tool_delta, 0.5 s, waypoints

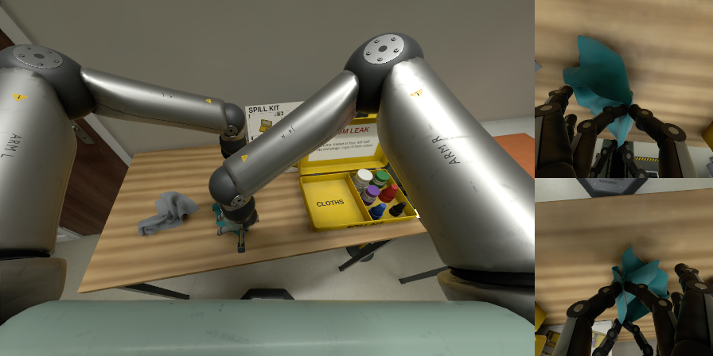R -82 564 248, -7 97 24, -98 -3 -17, 0, tips 0 -11 145, 23 78 145, 0 7 147, -23 78 145. L -95 560 352, 0 99 -15, 99 2 17, 0, tips 0 15 144, 23 -78 145, 0 -2 145, -23 -78 145. Base. Head 0 52. Camera 647, 0 79 61, 100 0 0

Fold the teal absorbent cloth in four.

R512440545500500500499t500514494i500500500m500478489r500500500 L507560546500500500500t500490495i500500500m500515492r500500500 B500500500
